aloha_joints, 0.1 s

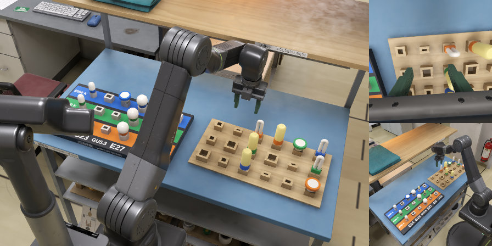R joints 10 47 65 1 65 -9, 647 -171 1027, 5 1 -100, -3 -100 -1, 64. Torso joints 527. Base. Camera -411 -335 1997, 66 25 -71, 36 -93 1
[0.183, 0.822, 1.140, 0.020, 1.126, -0.161, 0.58, 0.527, 0.000, 0.000, 0.000]

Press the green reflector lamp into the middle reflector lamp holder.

[0.283, 0.856, 1.083, 0.030, 1.117, -0.260, 0.58, 0.527, 0.000, 0.000, 0.000]
